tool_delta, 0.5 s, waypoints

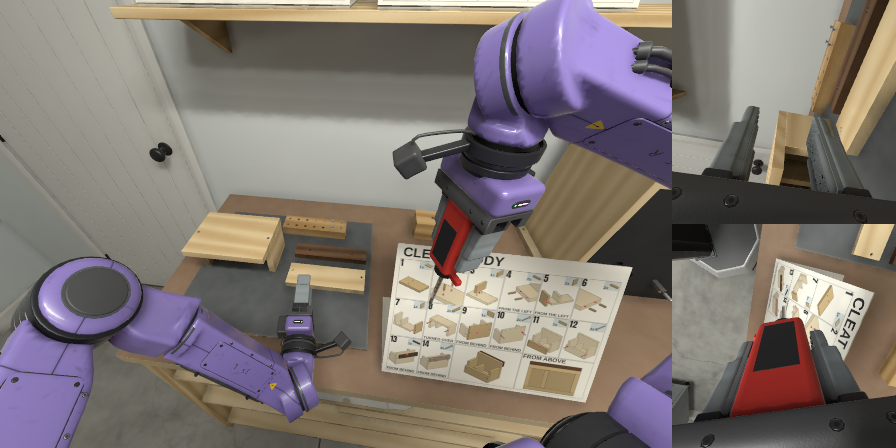R 157 261 237, 0 100 0, -26 0 96, 46. L -73 527 353, 0 -2 100, 0 100 2, 44. Base. Head -15 43. Camera 655, 0 68 73, 100 0 0

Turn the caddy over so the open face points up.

R502501498500500500490 L497500500 B500500476
